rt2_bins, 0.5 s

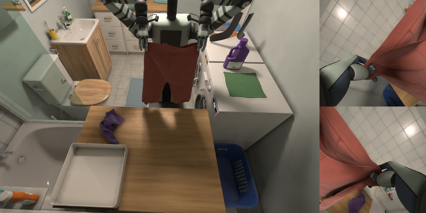R 386 -147 1333, 20 0 -98, 97 11 20, 0, tips 19 57 94, 18 70 108, 4 31 101, -11 56 102. L 385 147 1338, 20 -2 -98, -97 9 -20, 0, tips 20 -58 94, 16 -69 108, 5 -29 99, -10 -56 103. Base. Camera 1137 -38 1821, -58 -2 -81, -4 100 0

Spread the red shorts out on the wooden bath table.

0 128 128 128 128 128 128 255 128 128 128 128 128 128 128 128 128 128 128 128 128 128 128 128 128 128 255 128 128 128 128 128 128 128 128 128 128 128 128 128 128 128
